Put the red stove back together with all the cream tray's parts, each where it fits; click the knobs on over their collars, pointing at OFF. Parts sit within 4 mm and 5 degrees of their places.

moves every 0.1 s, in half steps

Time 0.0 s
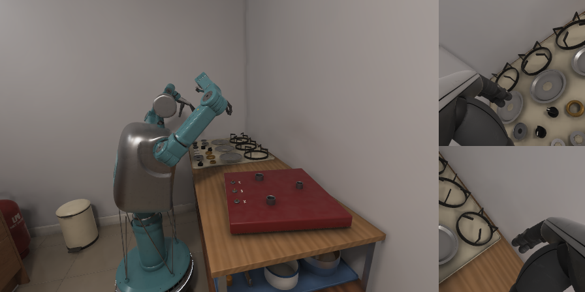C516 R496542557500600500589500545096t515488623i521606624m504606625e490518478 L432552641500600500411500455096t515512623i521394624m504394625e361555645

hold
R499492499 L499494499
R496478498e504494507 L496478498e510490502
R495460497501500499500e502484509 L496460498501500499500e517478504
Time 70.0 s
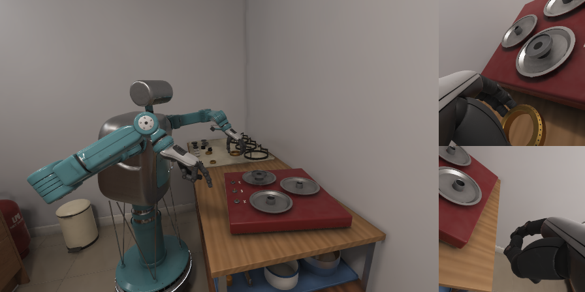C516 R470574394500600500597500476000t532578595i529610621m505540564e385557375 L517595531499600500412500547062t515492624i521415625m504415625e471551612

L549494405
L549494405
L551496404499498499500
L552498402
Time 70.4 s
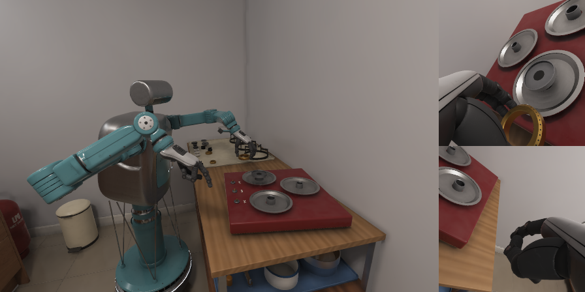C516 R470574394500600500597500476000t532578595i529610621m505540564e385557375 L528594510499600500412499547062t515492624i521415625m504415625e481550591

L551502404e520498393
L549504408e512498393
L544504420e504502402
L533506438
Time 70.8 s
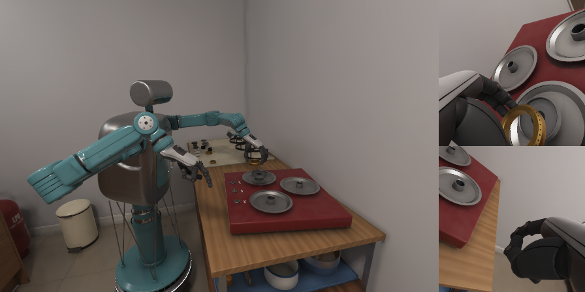C516 R470574394500600500597500476000t532578595i529610621m505540564e385557375 L538594491499600500411499546062t515492624i521415625m504415625e484550568

L523506463
L512502487
hold
hold
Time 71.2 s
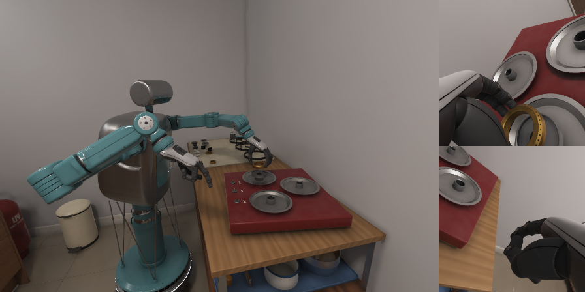C516 R470574394500600500597500476000t532578595i529610621m505540564e385557375 L541595486500600499411500546062t515492624i521415625m504415625e483551561

hold
L501520499
L501540499
L500544497
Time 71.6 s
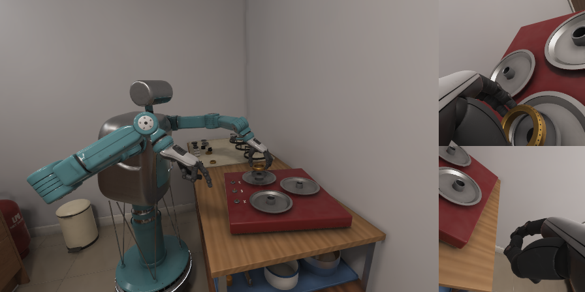C516 R470574394500600500597500476000t532578595i529610621m505540564e385557375 L541599486500600499411500546062t515492624i521415625m504415625e483553561

L500534500
L500518500
hold
hold
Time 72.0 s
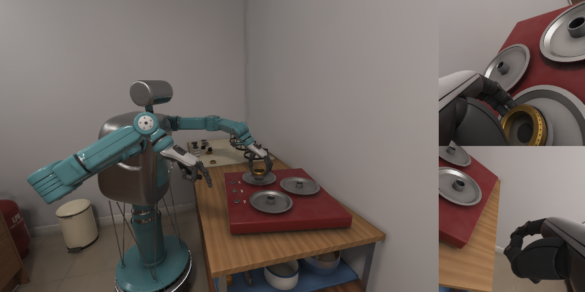C516 R470574394500600500597500476000t532578595i529610621m505540564e385557375 L541604486500600499411500546062t515492624i521415625m504415625e483556561

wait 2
L499502501t501489500i499507500m501504500
L497504500t500496500i500502500m500501500
Lt500501500i500499500m500499500
Lt500501500i500499500m500499500
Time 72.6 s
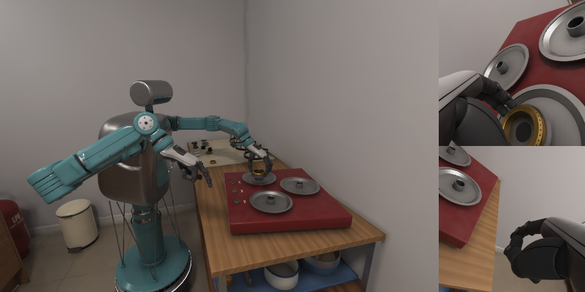C516 R470574394500600500597500476000t532578595i529610621m505540564e385557375 L541605485500600499411500546065t515494625i521414625m504414625e483556561

Lt500502500i500498500m500498500
L500496503t500502500i500497500m500497500
L496478514500496500500t500505500i500494500m500494500
L493458531500490500500
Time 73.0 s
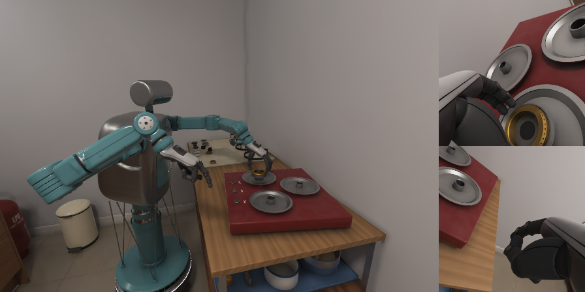C516 R470574394500600500597500476000t532578595i529610621m505540564e385557375 L540601487500600499410501545072t515497625i521409625m504410625e484555563

L485462564500480500500m500496500e504468561
L476478594501470501500
L471490609501464501500
R500498500 L468496612501464501500
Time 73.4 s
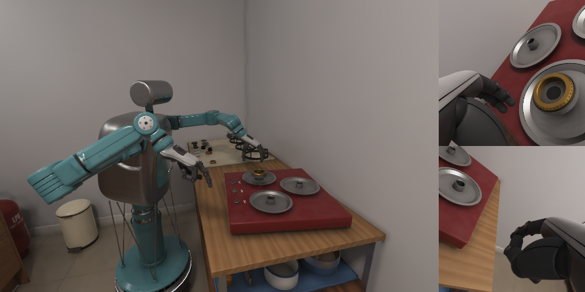C516 R470574394500600500597500476000t532578595i529610621m505540564e385557375 L535597507501600499403501524077t515499625i521408625m504407625e483550579

L467500610501464501500
L467502610501464501500e477494585
L467504610501464501500e473492581
L464504610501464501500e469494576
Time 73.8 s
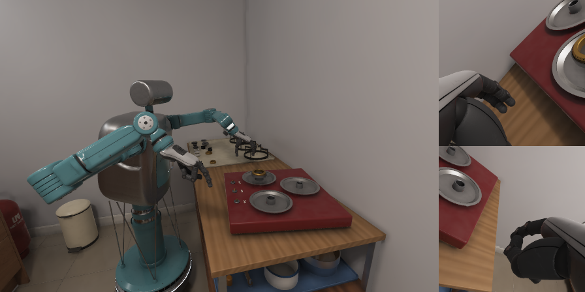C516 R470574394500600500597500476000t532578595i529610621m505540564e385557375 L528597530501600499400501498077t515499625i521408625m504407625e478549598

L463506608500464503500e465498575
L463506608500464503500
L463508608501462501500
L461508610501462501500
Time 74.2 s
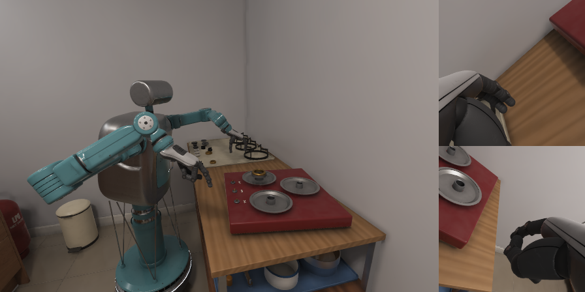C516 R470574394500600500597500476000t532578595i529610621m505540564e385557375 L519598553501600499404501471077t515499625i521408625m504407625e469550614

L460508608501464501500
L459508607501464501500e443500562
L457508605501464501500
L457508605503464503500
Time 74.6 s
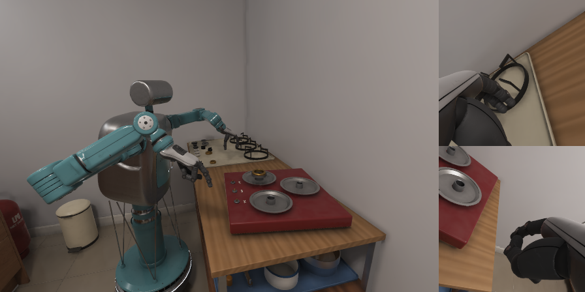C516 R470574394500600500597500476000t532578595i529610621m505540564e385557375 L510599576501600499415501447077t515499625i521408625m504407625e457551627

L457510605501464501500
L456510604501462501500
L453508604501464501500
L453508604501464501500
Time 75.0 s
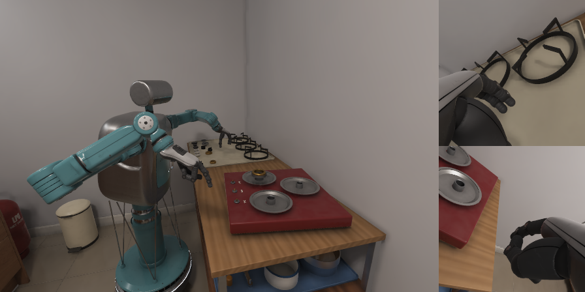C516 R470574394500600500597500476000t532578595i529610621m505540564e385557375 L500601599501600500433500426077t515499625i521408625m504407625e441553638

L453510604500464500500
L452510602500464500500
L451510601501464501500
L451510601501464501500
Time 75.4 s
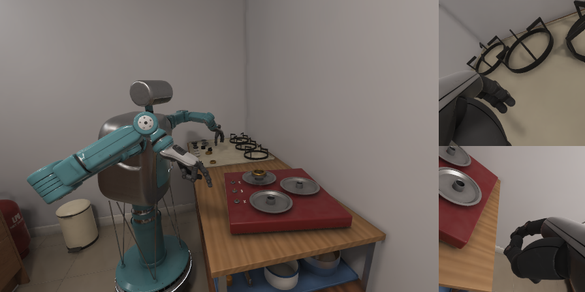C516 R470574394500600500597500476000t532578595i529610621m505540564e385557375 L489603621500600500455500411077t515499625i521408625m504407625e423554644

L449510599500464500500
L446510599500464500500e427506509
L446512599501464501500e433510503
L446512599501464501500
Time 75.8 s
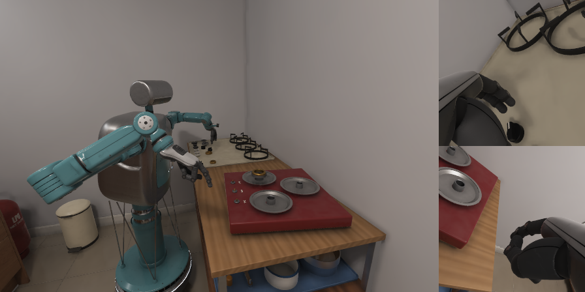C516 R470574394500600500597500476000t532578595i529610621m505540564e385557375 L478606642500600500481500402077t515499625i521408625m504407625e406556645

L446512599500464500500
L445512598501464499500
L444512596503466500500
L441512596501466501500
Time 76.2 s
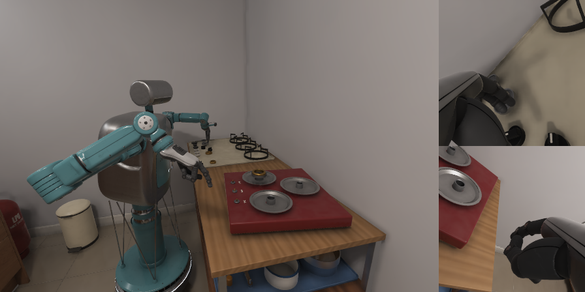C516 R470574394500600500597500476000t532578595i529610621m505540564e385556375 L465608663500600500507500400077t515499625i521408625m504407625e395556644

L441512596500464500500e468504494
L441512596500464500500e476508494
L440512594503464500500e486506496
L438512593503464500500
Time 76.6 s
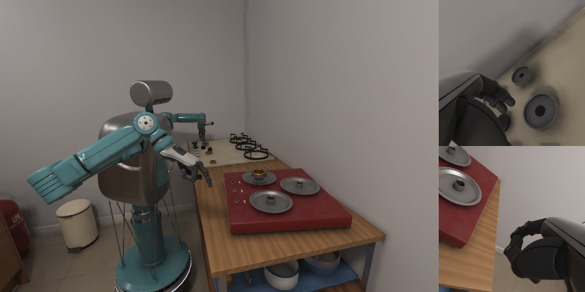C516 R470574394500600500597500476000t532578595i529610621m505540564e385557375 L452611683500600500534500406077t515499625i521408625m504407625e389557643

L438514593500466500500
L437514594500466500500
L437514591503466500500
L440514586503466500500
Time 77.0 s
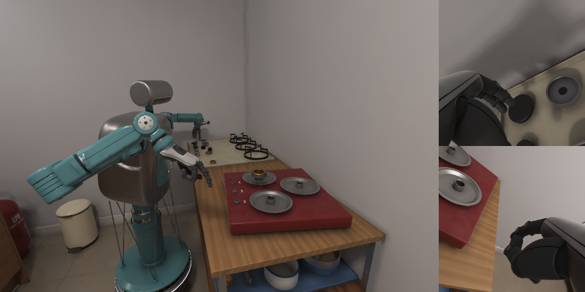C516 R470574394500600500597500476000t532578595i529610621m505540564e385557375 L438614703500600500557499418077t515499625i521408625m504407625e390556643

L452512570501474501500
L466508549501482501500
L483504526503490500500
hold
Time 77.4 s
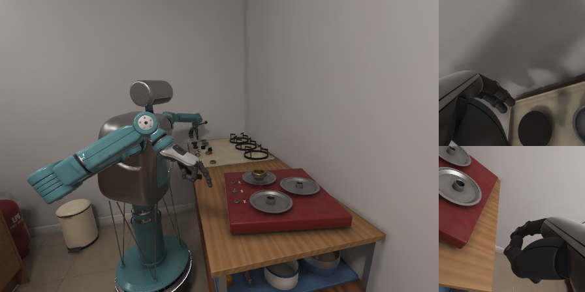C516 R470574394500600500597500476000t532578595i529610621m505540564e385557375 L432616712500600500566500425077t515499625i521408625m504407625e394556644

hold
hold
L498504504500492500500t500498500i500504500m500503500
L495510510500484500500t500496500i500505500m500505500
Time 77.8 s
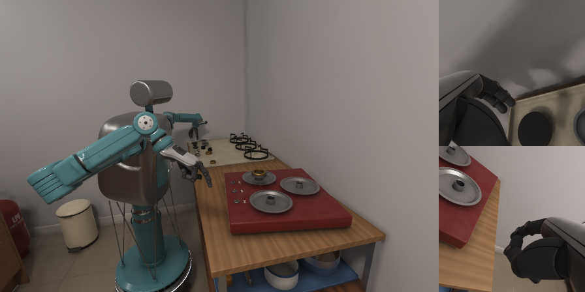C516 R470574394500600500597500476000t532578595i529610621m505540564e385557375 L431616713500600500569500428074t515498625i521410625m504409625e395556644

L494514511500478500500t500496500m500505500
L494518511500478500500t500496500
L495528510500484500500t500496500i500504500
L498538504t500499500i500501500
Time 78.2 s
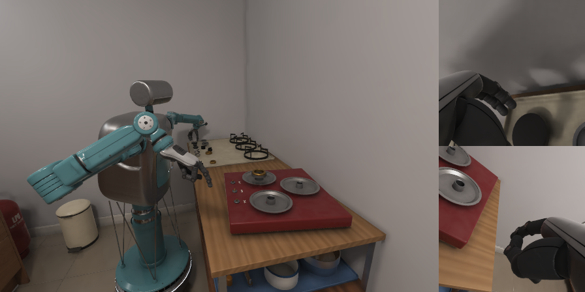C516 R470574394500600500597500476000t532578595i529610621m505540564e385557375 L430622715500600500578500437065t515494625i521414625m504412625e402557645

L499536501t500499500
L500528500i500498500
L500516500i500499500
L500506500
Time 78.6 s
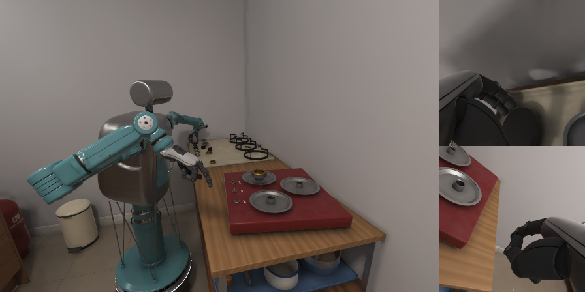C516 R470574394500600500597500476000t532578595i529610621m505540564e385557375 L430627715500600500578500437065t515493625i521413625m504412625e404558645

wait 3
Lt500498500i500503500m500503500
Lt500496500i500506500m500505500
Lt500496500m500505500
Lt500496500i500505500m500505500
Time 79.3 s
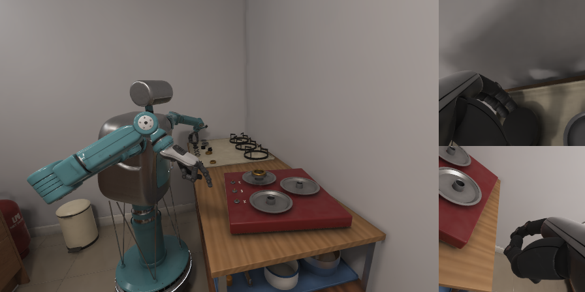C516 R470574394500600500597500476000t532578595i529610621m505540564e385557375 L430627715500600500578500437058t515490625i521418625m504417625e404558645

Lt500496500i500505500m500505500
Lt500496500i499500500m500505500
Lt500501500i500499500m500505500
Lt500497500i500503500m500501500
Lt500491499i500508499m500502499
Lt501485498i500510499m500503499
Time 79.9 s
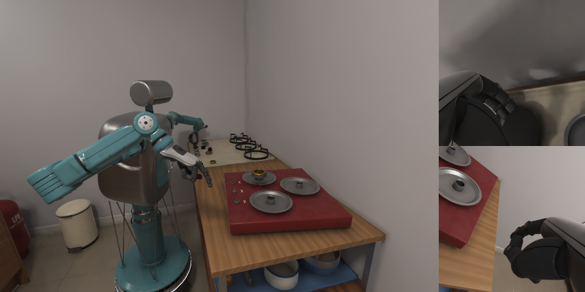C516 R470574394500600500597500476000t532578595i529610621m505540564e385557375 L430627715500600500578500437053t515488625i521420625m504421625e404558645

L501496499t501485498m500504499
L506472497t501484498i499510499m500506499e491504502
L516446494500504500500i499511499
L544436480500512500500
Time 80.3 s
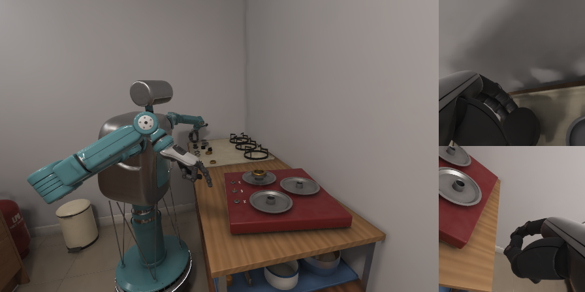C516 R470574394500600500597500476000t532578595i529610621m505540564e385557375 L432621714500600500577500436051t515487624i521420625m503421625e402558645

L568438468500518500500m501506499
L586448461499522501500
L592460458499524501500
L593466454500526500500
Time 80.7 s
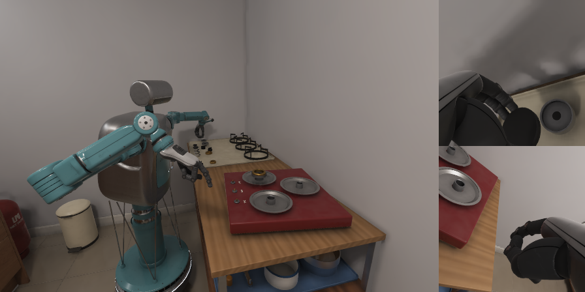C516 R470574394500600500597500476000t532578595i529610621m505540564e385557375 L449610706500600500566500425051t515487624i521421625m504421625e406556645

L593470451500526500500
L593474449500526500500
L594476446500526500500
L591478443500528500500
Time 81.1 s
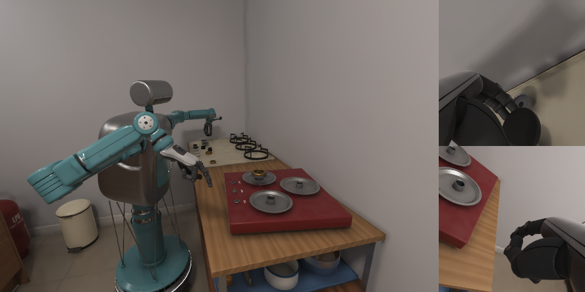C516 R470574394500600500597500476000t532578595i529610621m505540564e385557375 L469604696500600500551500414051t515487624i521421625m504421625e414555645

L590480441500530500500
L588480440499530499500
L588482437499530499500
L586482434500530500500
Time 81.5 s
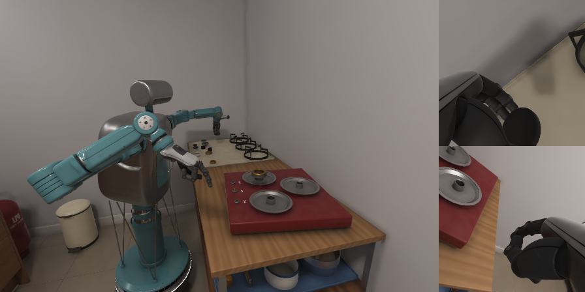C516 R470574394500600500597500476000t532578595i529610621m505540564e385557375 L488600683500600500530500405051t515487624i521421625m504421625e424554643

L583484431500530500500
L580484428499530499500e547488487
L579486426499532499500e545484484
L576484423500532500500
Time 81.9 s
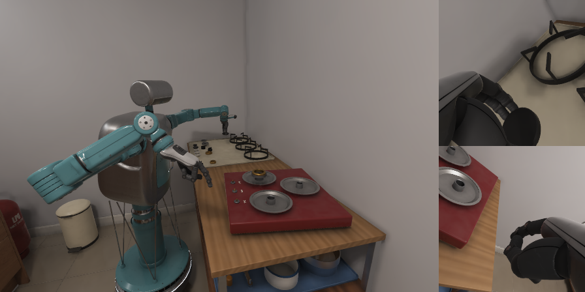C516 R470574394500600500597500476000t532578595i529610621m505540564e385557375 L506597668500600500507500400051t515487624i521421625m504421625e434552640

L574488421500532500500
L571488418500532500500
L567488416500534500500
L564490413499534499500
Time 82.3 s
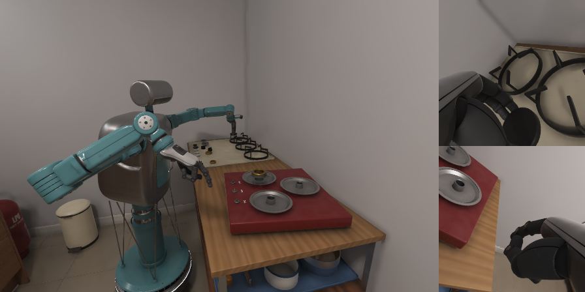C516 R470574394500600500597500476000t532578595i529610621m505540564e385557375 L522594650499600500483500401051t515487624i521421625m504421625e445551635

L560490411499534499500
L557490408500534500500
L555490405500534500500e541486468
L549492402499534499500
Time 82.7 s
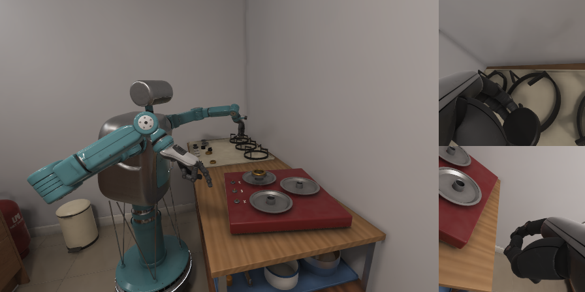C516 R470574394500600500597500476000t532578595i529610621m505540564e385556375 L535593631500600500459500409051t515487624i521421625m504421625e454549629

L544492402499534499500
L540494400500534500500
L538494399500534500500
L534494397500534500500
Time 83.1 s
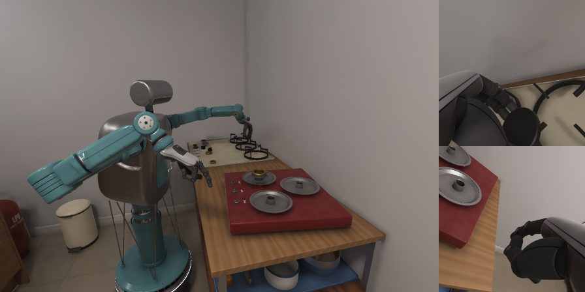C516 R470574394500600500597500476000t532578595i529610621m505540564e385556375 L544591609500600500437500422051t515487624i521421625m504421625e462548622

L530494395500534500500t500485498e535494461
L524496392499532499500e533492459
L520496393497532500500e529494461
L516496392497534500500e528496459
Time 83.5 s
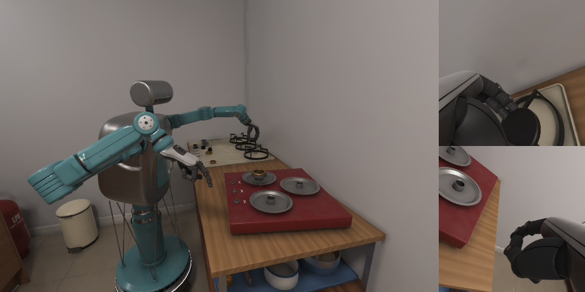C516 R470574394500600500597500476000t532578595i529610621m505540564e385557375 L550590586500600500420500440051t515487624i521421625m504421625e469547613

L512498393500534500500e528496456
L510498392500532500500e527498452
L506498393500530500500e525498450
L502500391499530499500e522500453
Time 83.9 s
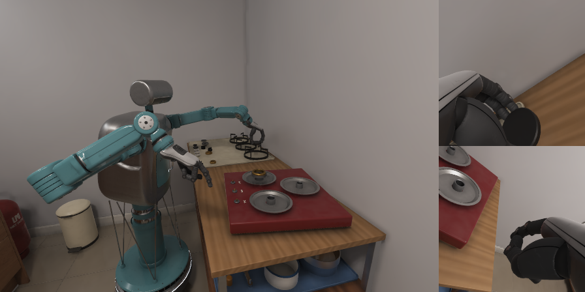C516 R470574394500600500597500476000t532578595i529610621m505540564e385556375 L552590563500600500408500461051t515487624i521421625m504421625e475546603

L497502392500532500500e523500450
L496500391500530500500e520500447
L490500390499530499500e519500446
L488502390497530500500e516504446
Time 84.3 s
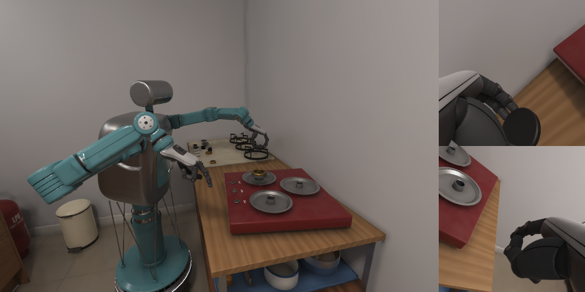C516 R470574394500600500597500476000t532578595i529610621m505540564e385557375 L552591539500600500401500483051t515487624i521421625m504421625e480546592

L486502392499528501500e513504443
L485504393500528500500e512502438
L480504394500528500500e509502438
L478504394499528499500e506504438
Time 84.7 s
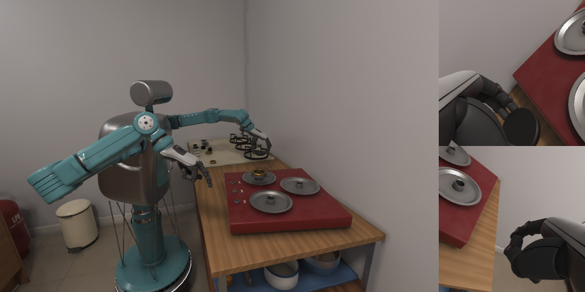C516 R470574394500600500597500476000t532578595i529610621m505540564e385557375 L548592516499600500400499505051t515487624i521421625m504421625e483547578

L476506395499528499500e505506434
L476508395500526500500e500506431
L476508401500524500500e497506430
L477506421499520499500e497506446
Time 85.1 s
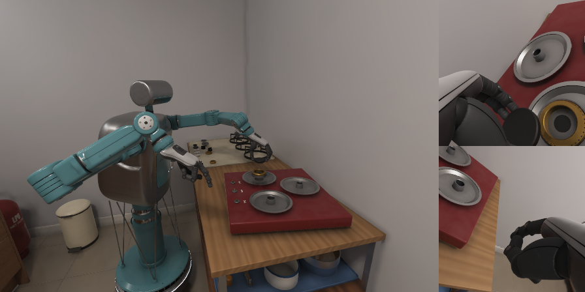C516 R470574394500600500597500476000t532578595i529610621m505540564e385556375 L543593493499600500403499524051t515487624i521421625m504421625e483548563

L482504444499514499500e496504463
L490502471
hold
hold
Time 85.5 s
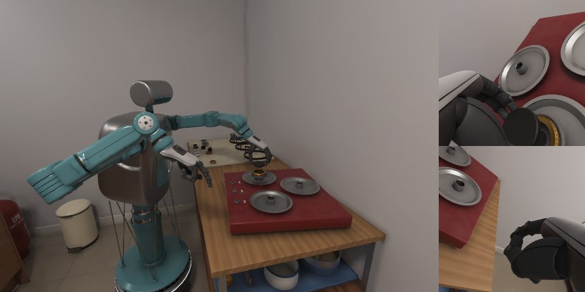C516 R470574394500600500597500476000t532578595i529610621m505540564e385557375 L541594486500600500405500530051t515487624i521421625m504421625e483549558

hold
L501520499
L501538499
L500540500
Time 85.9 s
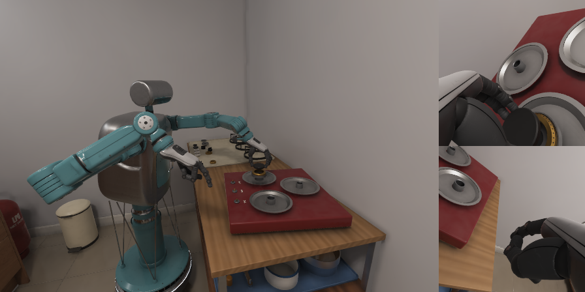C516 R470574394500600500597500476000t532578595i529610621m505540564e385557375 L541598485500600500405500530051t515487624i521421625m504421625e483551558

L500530500
L500516500
hold
hold
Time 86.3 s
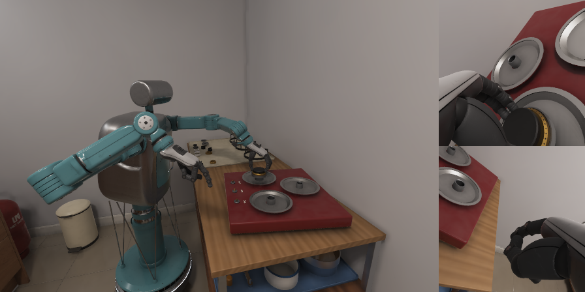C516 R470574394500600500597500476000t532578595i529610621m505540564e385557375 L541602486500600500405500530051t515487624i521421625m504421625e483554558

L499504501t501488499i500508499m500504499
Lt500496500i500503500m500501500
L500502500t500501500i500499500m500499500
Lt500501500i500499500m500499500
